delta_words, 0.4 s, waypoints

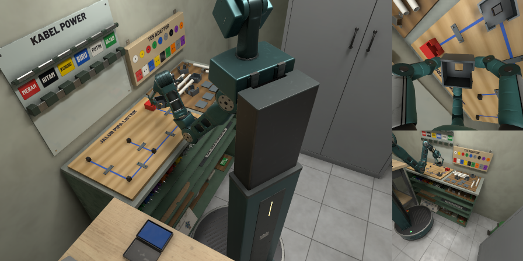R -221 830 1111, -24 94 24, -5 24 -97, 59, tips 0 -39 152, 34 19 152, -31 18 151. Base. Camera 1823, -4 68 73, 100 6 0

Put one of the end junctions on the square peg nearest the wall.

R right 0 tipaway 0 close 15t500516495i484483493m512492495 B500500633
